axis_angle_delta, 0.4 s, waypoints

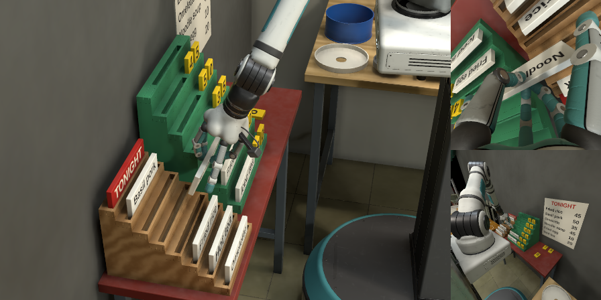R 533 412 196, 42 -8 -90, 90 -10 43, 11, tips 0 -14 146, 101 -33 139, 8 11 146, -7 10 147, -99 -32 140. Base. Camera 287 1773 1191, 12 -81 -58, -99 -14 -1

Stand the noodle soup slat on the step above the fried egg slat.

position: -1.3 -9.6 0.1; rotation: -0.74 -0.59 0.32 3.0; gripper: 0.0; thumb: 0.0 0.6 -0.3; index: -0.3 0.1 0.2; middle: 0.0 -0.4 -0.1; ring: 0.1 -0.5 -0.2; little: 0.5 0.2 0.3
base: 0.0 0.0 0.0
